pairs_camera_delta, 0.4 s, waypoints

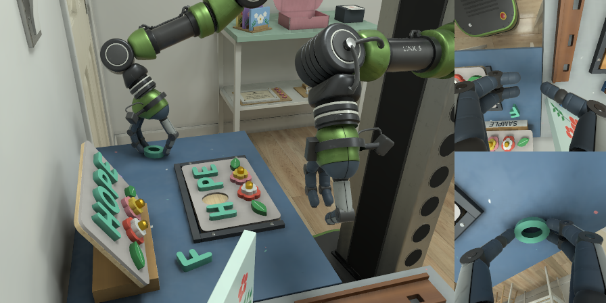R -181 -9 990, 0 87 50, -94 -16 28, 46, tips 0 -31 145, 12 32 147, -12 32 146. L 151 96 609, 0 87 50, 11 50 -86, 27, tips 0 23 129, 12 -21 131, -12 -21 131. Base. Camera 1268, 0 -87 -50

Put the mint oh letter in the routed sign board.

R: position x=+52 y=+10 z=-67 rotation rx=-1.1 ry=-10.5 rz=-4.7 grip=-15 thumb thumb_x=+0 thumb_y=+12 thumb_z=-3 index index_x=+0 index_y=-12 index_z=-2 middle middle_x=+0 middle_y=-12 middle_z=-2 | L: position x=+0 y=+0 z=+0 grip=+1 thumb thumb_x=+0 thumb_y=+0 thumb_z=+0 index index_x=+0 index_y=+0 index_z=+0 middle middle_x=+0 middle_y=+0 middle_z=+0
